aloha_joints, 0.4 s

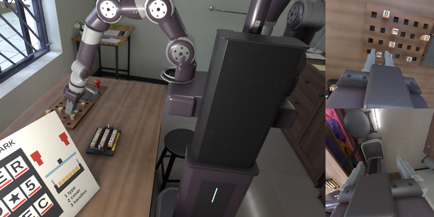R joints -5 -5 22 129 0 34 5, 306 -167 279, 0 0 -100, 0 -100 0, 94. L joints 89 34 50 75 61 2 -64, 75 644 68, 3 34 -94, 100 -8 0, 26. Torso joints 786. Base. Camera -739 223 661, 84 1 -54, 8 -99 10
[1.550, 0.600, 0.876, 1.306, 1.060, 0.027, -1.116, 0.28, -0.082, -0.082, 0.387, 2.247, 0.001, 0.590, 0.081, 1.00, 0.786, 0.000, 0.000, 0.000]

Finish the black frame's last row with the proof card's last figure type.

[1.551, 0.600, 0.896, 1.286, 1.061, 0.027, -1.117, 0.28, -0.082, -0.082, 0.387, 2.247, 0.001, 0.590, 0.081, 1.00, 0.786, 0.000, 0.000, 0.000]
